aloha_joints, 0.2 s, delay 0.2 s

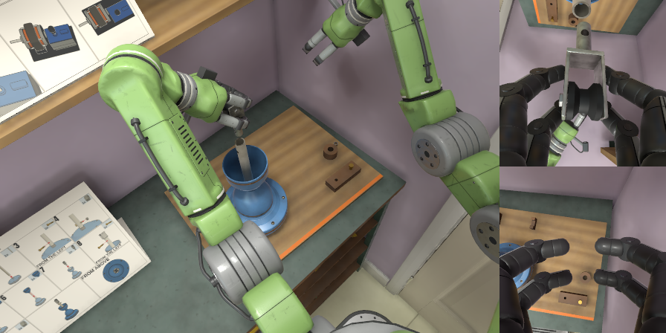R joints 17 -1 86 52 62 -131 121, 611 -292 1242, 57 8 -82, 14 -99 0, 23, tips 18 -20 131, 18 19 131, -18 19 130, -18 -19 130. L joints -6 23 67 49 122 -164 -64, 562 -13 1293, 8 -66 -75, 100 10 1, 30, tips 19 22 146, 18 -23 146, -18 -4 146, -18 5 145. Torso joints 809. Base. Camera 130 231 1786, 50 -28 -82, -63 -77 -12
[-0.098, 0.406, 1.163, 0.855, 2.125, -2.864, -1.112, 0.23, 0.019, 0.022, 0.146, 0.018, -0.023, 0.146, -0.018, -0.004, 0.146, -0.018, 0.005, 0.145, 0.291, -0.018, 1.503, 0.911, 1.084, -2.285, 2.108, 0.18, 0.018, -0.020, 0.131, 0.018, 0.019, 0.131, -0.018, 0.019, 0.130, -0.018, -0.019, 0.130, 0.809, 0.000, 0.000, 0.000]

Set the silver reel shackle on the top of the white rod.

[-0.088, 0.380, 1.165, 0.861, 2.128, -2.867, -1.126, 0.12, 0.019, -0.008, 0.131, 0.019, 0.020, 0.122, -0.017, 0.034, 0.117, -0.018, -0.032, 0.117, 0.290, -0.019, 1.503, 0.912, 1.082, -2.285, 2.109, 0.18, 0.018, -0.019, 0.131, 0.018, 0.019, 0.131, -0.018, 0.019, 0.130, -0.018, -0.020, 0.130, 0.809, 0.000, 0.000, 0.000]
